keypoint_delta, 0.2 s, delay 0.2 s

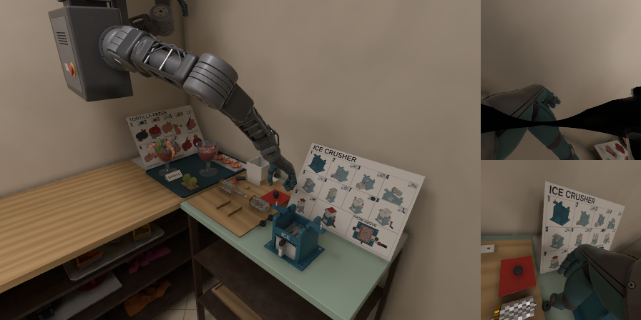R 147 534 934, -17 98 13, 98 17 4, 42, tips 16 20 124, 21 75 125, 4 78 125, -12 81 121. L -339 -83 1668, 0 100 0, -77 0 -63, 96, tips 15 12 123, 21 -106 124, 4 -106 125, -13 -107 122. Base. Camera 1551, 0 42 91, 100 0 0

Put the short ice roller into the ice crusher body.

R491525541476492450487505489t499494501i500505501m500502500r500500500 B500500500
